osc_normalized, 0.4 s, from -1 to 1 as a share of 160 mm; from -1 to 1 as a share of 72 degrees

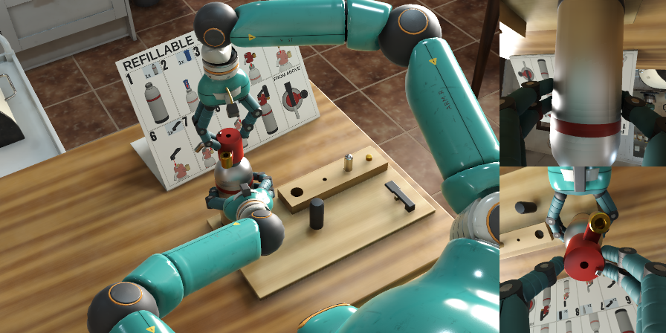R 541 -231 1094, -1 0 -100, 53 85 0, 39, tips 0 -28 145, 12 28 146, -12 29 146. L 536 -232 959, 74 -51 -44, 56 83 -1, 64, tips 0 45 145, 12 -36 146, -12 -36 147. Base. Camera -118 390 1916, 50 -50 -71, -75 -66 -6

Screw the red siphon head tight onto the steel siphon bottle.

[0.002, 0.003, 0.006, 0.000, 0.000, 0.000, 0.35, 0.000, -0.113, 0.031, 0.000, 0.083, 0.017, 0.000, 0.095, 0.018, 0.000, 0.000, 0.000, 0.000, 0.000, 0.000, 0.22, 0.000, 0.000, 0.000, 0.000, 0.000, 0.000, 0.000, 0.000, 0.000, 0.000, 0.000, 0.000]
